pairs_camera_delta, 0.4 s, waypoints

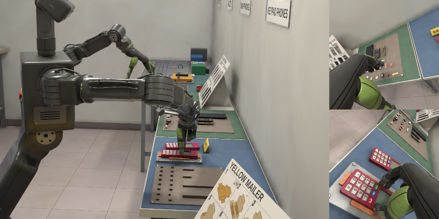R 67 151 1774, -3 97 25, 3 -25 97, 39, tips 15 20 124, 24 74 126, 6 75 126, -10 40 66, -21 39 60. L -110 -145 2040, -3 97 24, -95 5 -31, 96, tips 15 12 123, 21 -106 124, 4 -106 125, -13 -107 122, -28 -104 102. Base. Camera 1505, 3 -97 -24

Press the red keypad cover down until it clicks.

R: position x=+6 y=+0 z=-1 rotation rx=-0.4 ry=+0.3 rz=-0.1 grip=-7 thumb thumb_x=+0 thumb_y=+1 thumb_z=+0 index index_x=+0 index_y=-1 index_z=-1 middle middle_x=+0 middle_y=-4 middle_z=+0 ring ring_x=+0 ring_y=+1 ring_z=+0 little little_x=+0 little_y=+0 little_z=-1 | L: position x=+0 y=+0 z=+0 rotation rx=+0.1 ry=+0.0 rz=+0.0 | base forward=+0 left=+0 turn_left=+0.0
